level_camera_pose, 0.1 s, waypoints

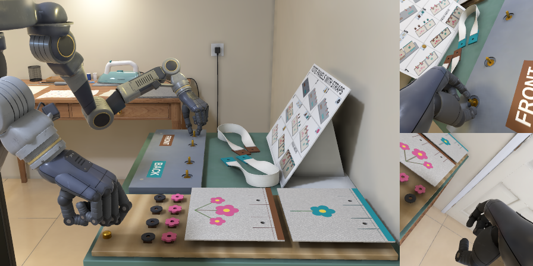R -169 345 591, 0 100 0, 100 0 -4, 12, tips 17 27 106, 18 66 108, 6 43 74, -10 40 66, -22 39 60. L -25 437 1401, 4 100 -3, -73 5 68, 10, tips 16 -29 125, 15 -64 126, 7 -44 74, -10 -41 66, -22 -38 59. Base. Camera 473, 0 30 95, 100 1 0
R458586398500600500600500496012t500500500i500500500m500500500r500500500l500500500 L494609600504600497427505568010t500500500i500500500m500500500r500500500l500500500 B500500500

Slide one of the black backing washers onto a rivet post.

R461588405500600500599500513018t499496500i499504500r500500499 L491595602504600497427505568010m500500499r500500499
